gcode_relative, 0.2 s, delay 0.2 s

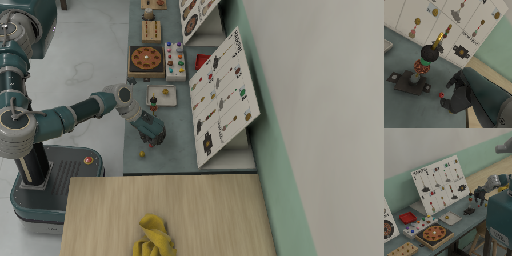R 480 -252 35, -1 0 -100, 99 -11 -1, 17, tips 15 24 124, 15 69 125, 6 44 68, -10 40 62, -22 40 56. Base. Camera 560 -1099 1069, 4 66 -75, 100 4 8

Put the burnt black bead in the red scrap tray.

G91 G1 X-8.3 Y4.8 Z24.8 A2.3 B-1.1 C-7.0 S22.8
M100 (thumb) 0.0 -1.8 0.1
M100 (index) 0.1 2.1 0.1
M100 (middle) 0.0 -0.1 1.6
M100 (ring) 0.0 0.0 1.0
